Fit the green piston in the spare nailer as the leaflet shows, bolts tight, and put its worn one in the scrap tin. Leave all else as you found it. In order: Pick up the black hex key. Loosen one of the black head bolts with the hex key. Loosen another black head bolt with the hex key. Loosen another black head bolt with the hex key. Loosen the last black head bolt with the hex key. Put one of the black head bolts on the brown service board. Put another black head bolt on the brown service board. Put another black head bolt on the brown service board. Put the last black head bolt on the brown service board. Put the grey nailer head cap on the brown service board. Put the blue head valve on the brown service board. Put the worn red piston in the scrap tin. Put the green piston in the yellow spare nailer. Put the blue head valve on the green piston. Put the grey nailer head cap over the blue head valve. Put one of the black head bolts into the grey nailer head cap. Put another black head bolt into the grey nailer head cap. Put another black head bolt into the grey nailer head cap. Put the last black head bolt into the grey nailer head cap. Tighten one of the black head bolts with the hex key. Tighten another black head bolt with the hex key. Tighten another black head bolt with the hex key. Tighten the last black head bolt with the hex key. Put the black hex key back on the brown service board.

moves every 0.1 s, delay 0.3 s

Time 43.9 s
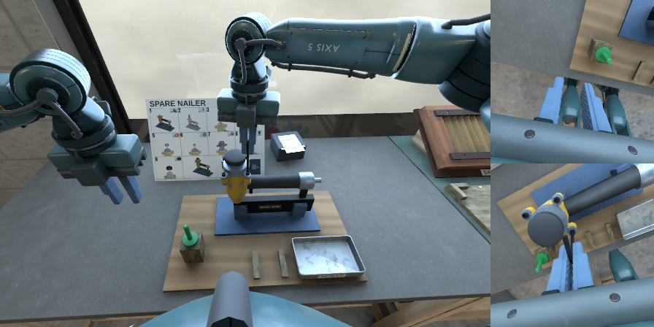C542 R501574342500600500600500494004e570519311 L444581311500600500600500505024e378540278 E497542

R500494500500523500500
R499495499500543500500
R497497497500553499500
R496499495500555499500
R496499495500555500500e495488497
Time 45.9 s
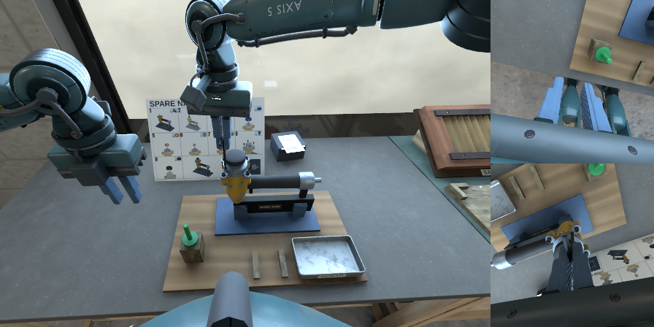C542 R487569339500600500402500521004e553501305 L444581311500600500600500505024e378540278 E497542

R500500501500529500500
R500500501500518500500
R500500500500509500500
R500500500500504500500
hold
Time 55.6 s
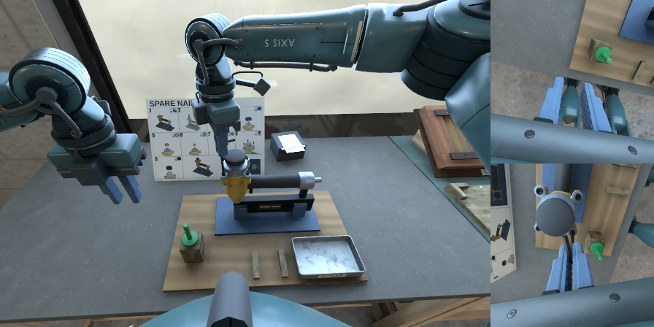C542 R486575341500600500558500418004e555517312 L444580311500600500600500505024e378540278 E497542

R500501501500446501500
R500501500500446501500
R500501501500446501500
R499500501500450500500
R500497501500469500500
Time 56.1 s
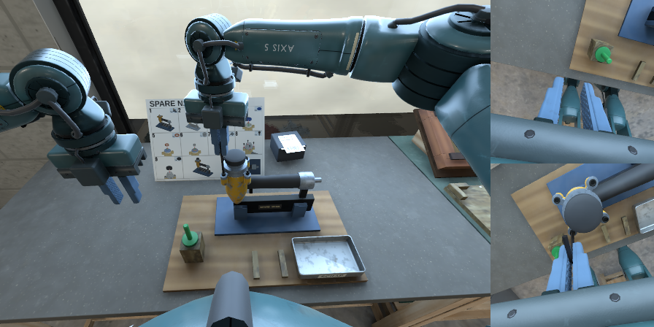C542 R486575341500600500600500494004e556519313 L444581311500600500600500505024e378540278 E497542

R500493500501492500500
R501493500501521500500
R500497500500543499500e500490497
R500500500500553499500
R500500500500554500500
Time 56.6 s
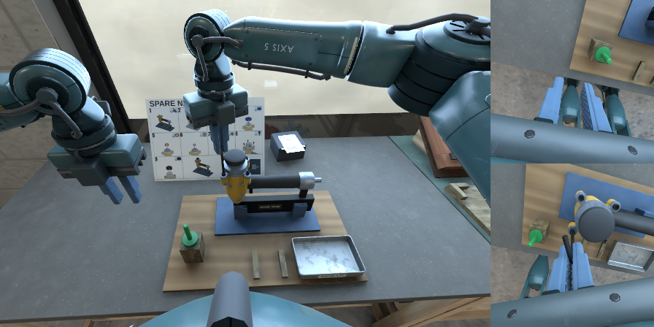C542 R486573341500600500589500545004e555522313 L444581311500600500600500505024e378540278 E497542

R501500499500554500500
R501500500500554500500
R501500500500554500500
R501500499500555500500e499490497
R500500499500555499500
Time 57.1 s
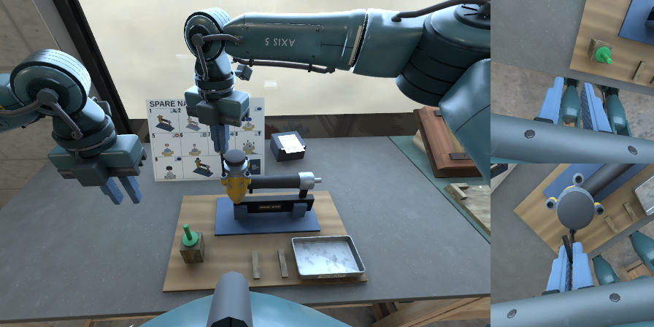C542 R486573341500600500587500451004e555518312 L444581311500600500600500505024e378540278 E497542

R500500499500554500500
R500500499500554500500
R501500500499555500500
R499500500499555499500e495489495
R499500500500554499500
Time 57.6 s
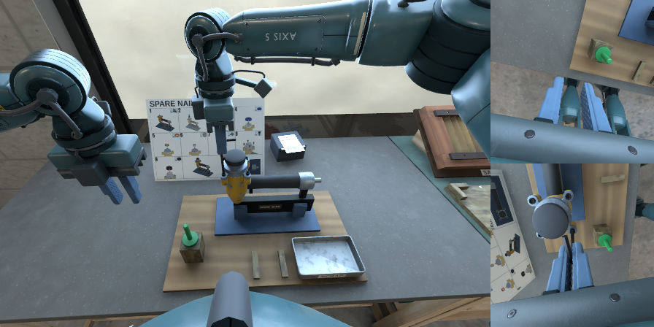C542 R486573341500600500495500400004e555513310 L444581311500600500600500505024e378540278 E497542

R499500499500554499500
R500500499500554500500
R500500500500555499500
R499499500500554499500e493487493
R499500500500554499500
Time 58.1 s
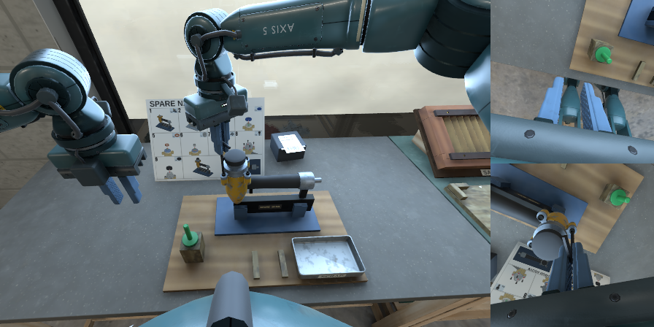C542 R486573341500600500412500452004e553507308 L444581311500600500600500505024e378540278 E497542

R499500500500555499500
R500500500500555500500
R500500500500554500500
R499500500500555499500
R499500501500555499500
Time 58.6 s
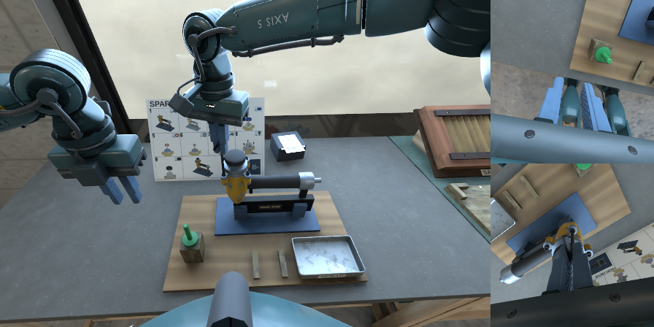C542 R486573341500600500413500550004e550501304 L444581311500600500600500505024e378540278 E497542

R499500501500554499500e488488490
R501500500500550500500
R500501500500532500500
R500503500500512500500
R500504500
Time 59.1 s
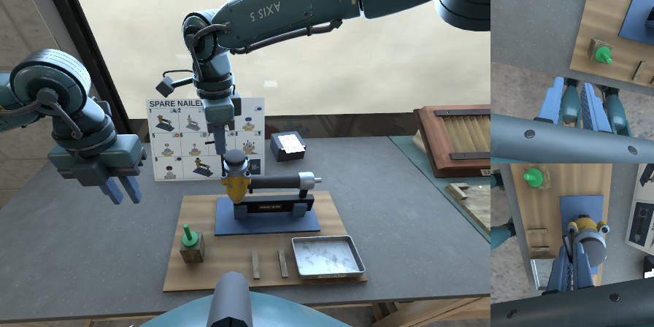C542 R486573341500600500494500600004e544495300 L444581311500600500600500505024e378540278 E497542

R501506500
R500504500
hold
hold
R500502500500477500500
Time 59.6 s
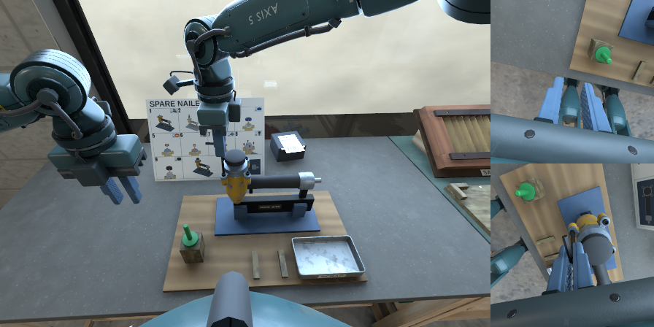C542 R486575341500600500505500600004e544495300 L444581311500600500600500505024e378540278 E497542

R500501500500455500500
R501501500499446501500
R501501500499445501500
R501501500500445501500
R501501499501445501500
R501501500500445501500e506510506
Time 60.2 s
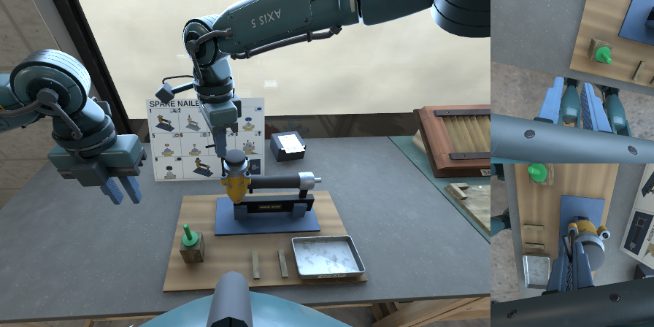C542 R486575341500600500446500584004e548500303 L444581311500600500600500505024e378540278 E497542

R500501500500445500500
R500501500500445500500
R501501500500445501500
R501501500500445501500
R501501501500445501500
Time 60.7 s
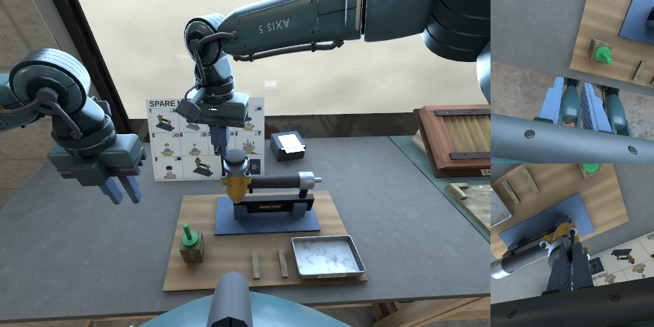C542 R486574340501600500400501498004e551505307 L444580311500600500600500505024e378540278 E497542

R501501501500446501500
R501501501500446501500e503508504
R500501501500445500500
R500501501500445500500
R500501501500446500500
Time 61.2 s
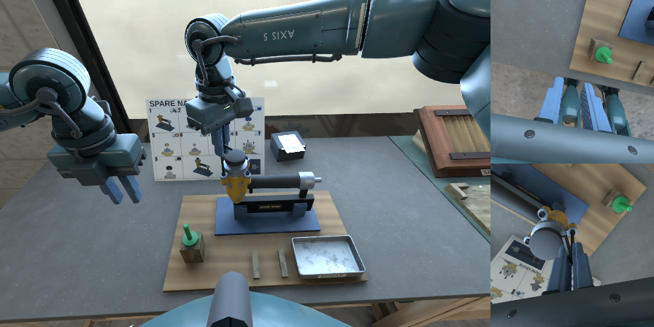C542 R486574341500600500441500420004e554511309 L444580311500600500600500505024e378540278 E497542

R500501501500446501500
R500501501500446501500
R499501501500445500500e501507502
R499501501500445500500
R499501501500446500500
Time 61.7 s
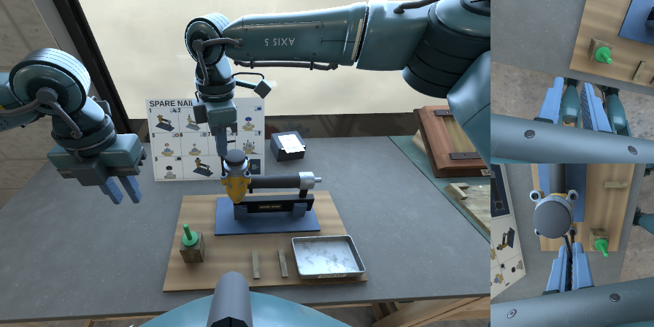C542 R486574341500600500546500411004e556517312 L444580311500600500600500505024e378540278 E497542

R500501501500446501500
R500501500500446501500
R500501501500446501500e501504501
R499500500500449500500
R500497501500468500500
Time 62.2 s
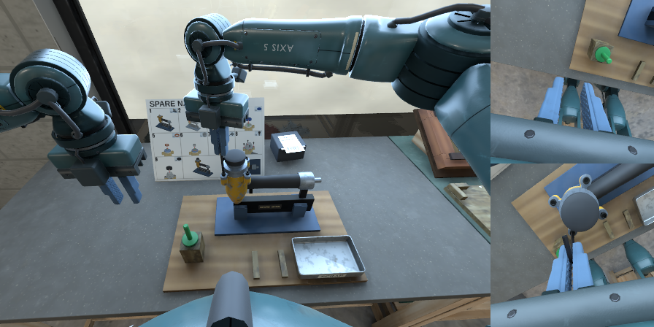C542 R486575341500600500600500493004e556521313 L444581311500600500600500505024e378540278 E497542

R500493500501492500500
R501493500501521500500
R500497500500543499500
R501500501499552500500
R501500500500554500500
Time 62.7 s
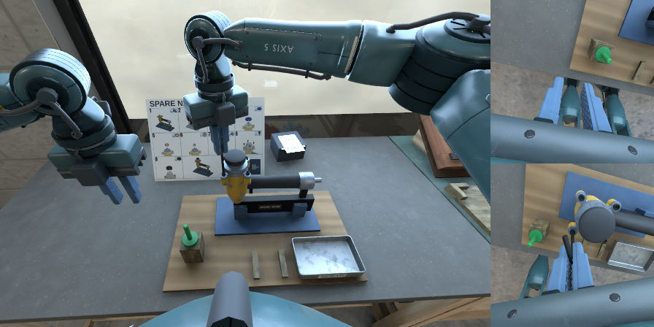C542 R486573341500600500588500547004e556521313 L444581311500600500600500505024e378540278 E497542

R501500499500555500500
R500500499500555499500e498490497
R500500500500554499500
R500500499500554500500
R500500499500554500500
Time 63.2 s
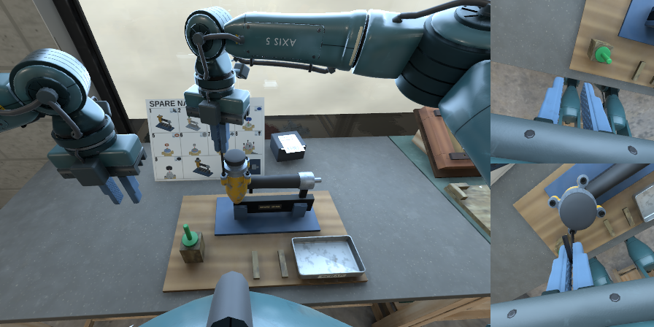C542 R486573341500600500587500450004e555517312 L444581311500600500600500505024e378540278 E497542

R501500499500554500500
R500500500500555499500e497489495
R499500499500555499500
R500499499500554500500
R500500499500554500500
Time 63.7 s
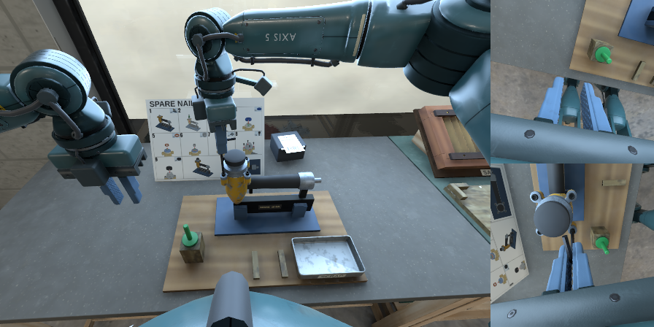C542 R486573341500600500504500400004e555512310 L444581311500600500600500505024e378540278 E497542

R500500500500555500500
R498500499500555499500e494488494
R499500500499554499500
R500500500500554500500
R500500500500554500500
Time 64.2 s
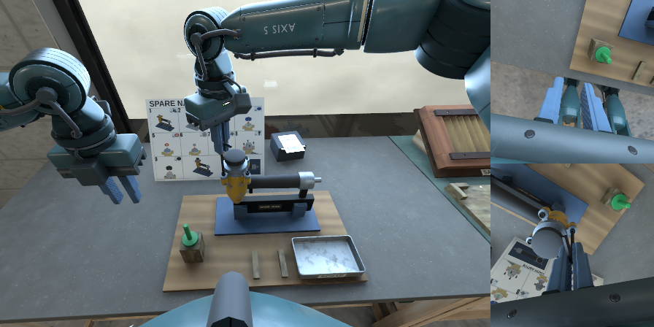C542 R486573340500600500417500445004e553507307 L444580311500600500600500505024e378540278 E497542

R499500500500555499500
R499500500500555499500e490487491
R499500500500554499500
R500500500500554500500
R500500501500555500500
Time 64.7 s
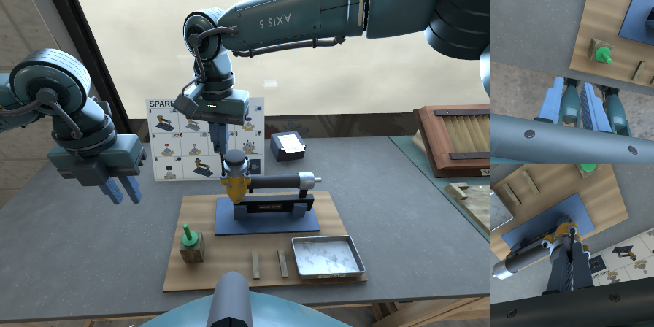C542 R486573340500600500409500542004e549501304 L444581311500600500600500505024e378540278 E497542

R500500501500555499500
R500500501499551499500
R500501500500531500500
R500502500500511500500
R500504500500502500500
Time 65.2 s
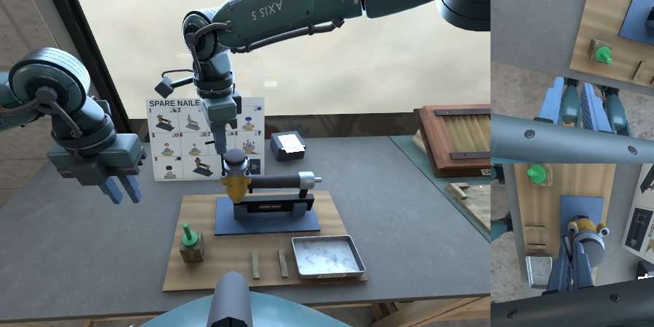C542 R486572341500600500487500599004e544495300 L444580311500600500600500505024e378540278 E497542

R500506500
R500505500
hold
hold
R500501500500476500500
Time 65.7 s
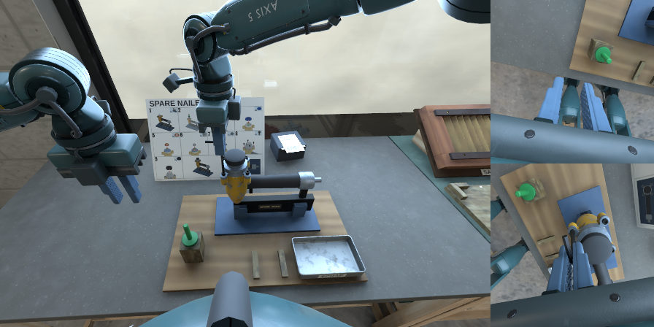C542 R486574341500600500506500600004e544495300 L444580311500600500600500505024e378540278 E497542

R500501500500452500500
R501501499500443501500
R501501499500442501500e511510508
R501501500500441501500
R500501500500442500500
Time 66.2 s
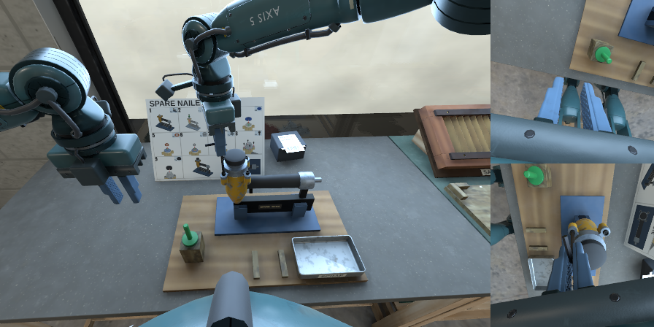C542 R486574341500600500453500588004e547498302 L444580311500600500600500505024e378540278 E497542

R501501500500442501500
R501501501499442501500
R501501500500442501500e507511507
R501501500500443501500
R501501501500442501500
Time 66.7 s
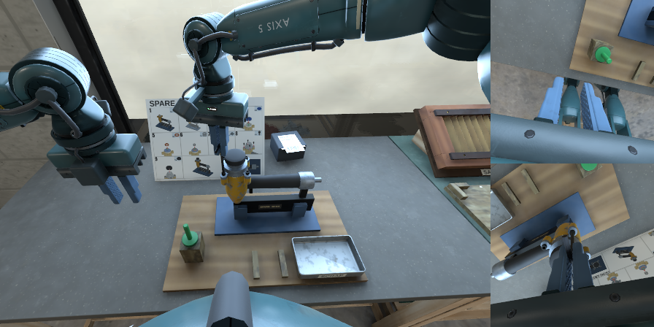C542 R486574341500600500400500500004e551505307 L444580311500600500600500505024e378540278 E497542

R500501501500442500500
R500501501500443500500e503510504
R501501501500443501500
R500501501499442501500
R501501501500442501500
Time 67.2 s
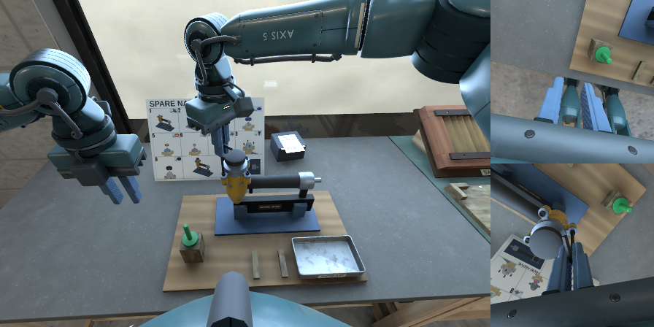C542 R486574341501600500443501418004e554510309 L444581311500600500600500505024e378540278 E497542

R500501501500442501500e502508503
R500501501500443500500
R500501501500443500500
R499501501500443500500
R500501501500442501500
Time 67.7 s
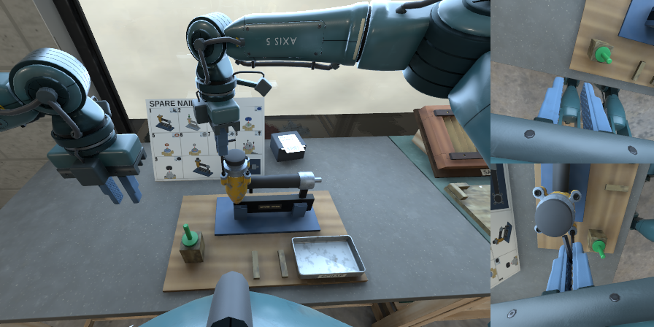C542 R486574341500600500545500411004e556515311 L444580311500600500600500505024e378540278 E497542

R500500500500446501500
R500497500500466500500e499499500
R499494500
R500492500
R500492500500504500500
